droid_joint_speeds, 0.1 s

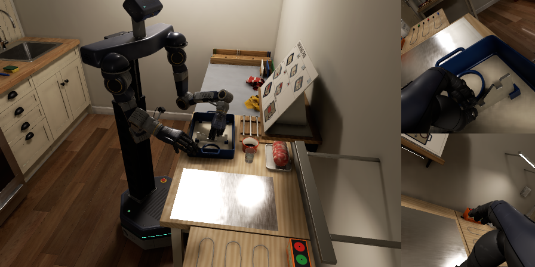R joints -31 14 59 126 30 -79 -25, 483 -236 222, 47 21 -85, 87 3 49, 96, tips 15 -12 123, 21 106 124, 4 106 125, -13 107 122, -28 104 102. L joints 43 12 -40 100 49 -96 -52, 391 111 46, -15 -15 -98, -44 89 -7, 0, tips 15 -38 124, 24 -53 124, 6 -52 125, -10 -43 56, -22 -42 51. Torso joints 660. Base. Camera 1055 -974 961, -46 68 -57, 82 57 1

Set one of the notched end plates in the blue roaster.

[0.00, 0.00, 0.00, 0.00, 0.00, 0.00, 0.00, 0.00, 0.000, 0.000, 0.000, 0.000, 0.000, 0.000, 0.000, 0.000, 0.000, 0.000, 0.000, 0.000, 0.000, 0.000, 0.000, 0.00, -0.04, 0.00, -0.06, -0.03, 0.05, -0.07, 1.00, -0.002, 0.040, 0.020, 0.001, -0.004, 0.009, 0.008, -0.026, 0.023, 0.000, 0.000, 0.000, 0.000, 0.000, 0.000, 0.000, 0.000, 0.000, 0.00]
